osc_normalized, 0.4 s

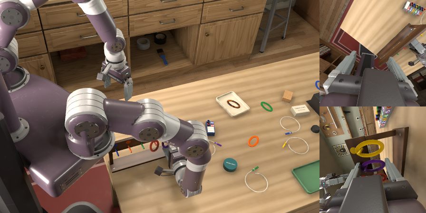R 395 -220 86, 50 86 -10, -6 -8 -100, 69. L 349 -12 276, 0 0 -100, 0 -100 0, 94. Base. Camera -307 -683 1173, 56 40 -72, 62 -78 4

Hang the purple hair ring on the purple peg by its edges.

[-0.003, -0.010, 0.002, 0.003, -0.006, 0.000, -0.78, 0.000, 0.000, 0.000, 0.000, 0.000, 0.000, -1.00, 0.000, 0.000, 0.000]
